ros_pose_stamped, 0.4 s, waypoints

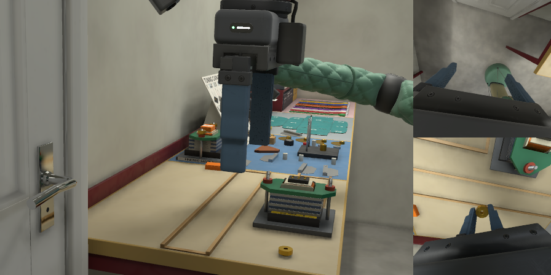R 790 -329 151, 1 0 -100, -39 92 -1, 27. L 605 469 320, 0 0 -100, 0 -100 0, 110. Base. Camera 512 951 422, 26 -95 -19, -96 -28 4
right_pose: {position: {x: 0.7900, y: -0.3292, z: 0.1509}, orientation: {x: -0.197, y: 0.980, z: -0.002, w: 0.005}}
right_gripper: {position: 0.0265}
left_pose: {position: {x: 0.6055, y: 0.4694, z: 0.3204}, orientation: {x: 1.000, y: 0.000, z: -0.001, w: 0.000}}
left_gripper: {position: 0.1100}
base: {forward: 0.0000, left: 0.0000, turn_left: 0.000}

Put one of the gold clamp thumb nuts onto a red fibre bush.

right_pose: {position: {x: 0.7110, y: -0.2542, z: 0.1588}, orientation: {x: -0.316, y: 0.949, z: 0.004, w: -0.001}}
right_gripper: {position: 0.0000}
left_pose: {position: {x: 0.6053, y: 0.4699, z: 0.3202}, orientation: {x: 1.000, y: 0.000, z: -0.001, w: 0.000}}
base: {forward: 0.0000, left: 0.0000, turn_left: 0.001}
